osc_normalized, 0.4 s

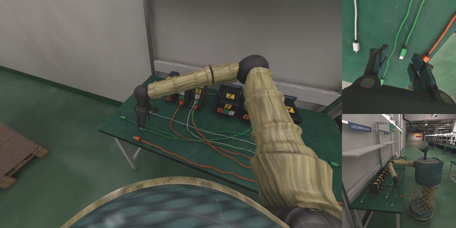R 647 88 74, 7 13 -99, -90 43 -1, 60. Base. Head -8 47. Camera 129 -11 677, 68 -9 -73, -14 -99 0

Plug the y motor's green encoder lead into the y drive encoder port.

[-0.032, 0.064, -0.072, -0.004, 0.000, 0.040, -0.07, 0.000, 0.000, 0.000, 0.000, 0.000]
